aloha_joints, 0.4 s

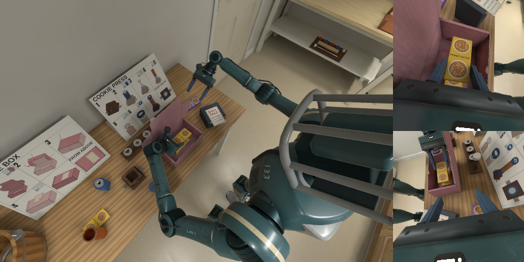R joints 60 22 -32 48 87 -94 -82, 600 -159 198, -4 74 -67, 100 6 0, 76. L joints 37 23 -38 78 77 -74 -61, 512 63 86, 3 -70 -71, -100 -6 1, 54. Torso joints 482. Base. Camera 191 314 1002, 28 -35 -89, -72 -69 5
[0.638, 0.406, -0.660, 1.368, 1.343, -1.294, -1.067, 0.49, 1.046, 0.382, -0.556, 0.830, 1.514, -1.637, -1.425, 0.69, 0.482, 0.000, 0.000, 0.000]

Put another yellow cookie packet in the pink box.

[0.609, 0.376, -0.671, 1.273, 1.335, -1.240, -1.158, 0.45, 1.046, 0.382, -0.556, 0.829, 1.514, -1.638, -1.426, 0.69, 0.482, 0.000, 0.000, 0.000]
